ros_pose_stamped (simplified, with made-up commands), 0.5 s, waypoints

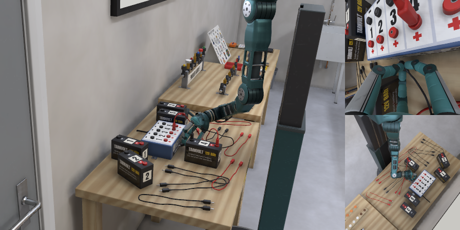R 331 6 45, 47 48 -74, -53 -53 -67, 5, tips 0 -5 150, 12 7 151, -12 7 151. Base. Camera -56 1632 888, 25 -89 -39, -95 -30 6
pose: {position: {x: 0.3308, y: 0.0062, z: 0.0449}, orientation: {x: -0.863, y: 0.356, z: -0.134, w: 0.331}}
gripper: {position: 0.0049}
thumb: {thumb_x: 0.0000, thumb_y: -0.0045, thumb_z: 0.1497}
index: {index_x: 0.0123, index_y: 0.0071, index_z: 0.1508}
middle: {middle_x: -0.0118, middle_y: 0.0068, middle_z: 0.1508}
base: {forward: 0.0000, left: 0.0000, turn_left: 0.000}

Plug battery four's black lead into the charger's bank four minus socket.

pose: {position: {x: 0.3368, y: -0.0129, z: 0.1249}, orientation: {x: -0.936, y: 0.278, z: -0.011, w: 0.215}}
gripper: {position: 0.0000}
thumb: {thumb_x: 0.0000, thumb_y: -0.0015, thumb_z: 0.1487}
index: {index_x: -0.0057, index_y: 0.0021, index_z: 0.1409}
middle: {middle_x: 0.0062, middle_y: 0.0018, middle_z: 0.1409}
